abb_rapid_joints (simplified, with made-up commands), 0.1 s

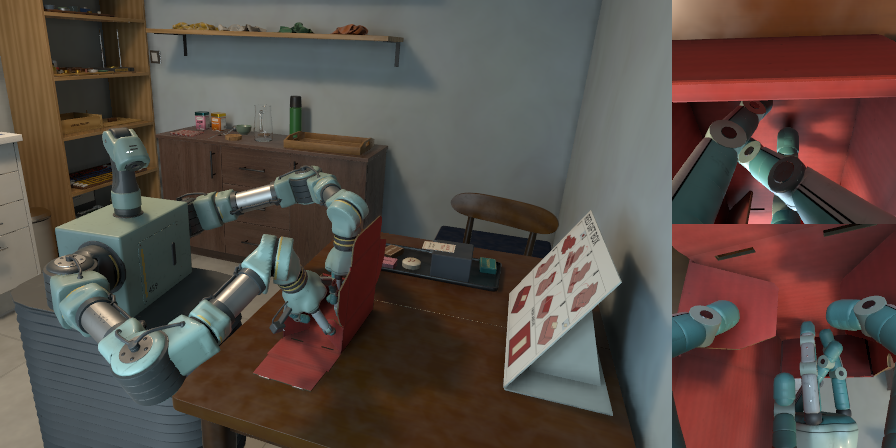R joints 87 35 -65 104 118 -90 -31, 533 -48 59, 25 56 -79, -63 71 30, 67, tips 0 -42 143, 36 19 143, -35 21 143. L joints 109 19 -99 79 -107 110 44, 546 81 26, 0 0 -100, 93 36 0, 36, tips 0 -34 130, 12 -12 155, -26 -11 155. Torso joints 64. Base. Camera 793 -962 620, -24 91 -34, 96 27 4
T_ROB_R: MoveAbsJ [87.4,35.4,-65.2,104.2,118.2,-90.0,-30.7], v10, fine, tool0;
T_ROB_R: g_MoveTo 66.6;
T_ROB_R: Set_thumb [0.0,-42.1,143.2];
T_ROB_R: Set_index [35.9,19.3,142.7];
T_ROB_R: Set_middle [-35.4,20.9,142.7];
T_ROB_L: MoveAbsJ [109.1,18.8,-99.1,79.1,-107.5,110.4,44.4], v10, fine, tool0;
T_ROB_L: g_MoveTo 36.4;
T_ROB_L: Set_thumb [0.0,-34.0,129.7];
T_ROB_L: Set_index [11.9,-11.7,155.1];
T_ROB_L: Set_middle [-25.7,-10.8,154.7];
Set_torso [63.7];
Set_base [0.0,0.0,0.0];

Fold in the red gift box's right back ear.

T_ROB_R: MoveAbsJ [88.7,30.4,-67.2,102.0,112.9,-88.4,-24.0], v300, fine, tool0;
T_ROB_R: g_MoveTo 60.6;
T_ROB_R: Set_thumb [0.0,-36.4,141.2];
T_ROB_R: Set_index [31.4,18.4,141.7];
T_ROB_R: Set_middle [-31.4,18.4,141.7];
T_ROB_L: MoveAbsJ [107.5,19.2,-99.3,80.3,-108.2,108.8,45.8], v80, fine, tool0;
T_ROB_L: g_MoveTo 47.0;
T_ROB_L: Set_thumb [0.0,-33.6,130.0];
T_ROB_L: Set_index [24.2,-17.3,157.7];
T_ROB_L: Set_middle [-26.7,-12.8,155.7];
Set_base [-0.1,0.1,0.0];
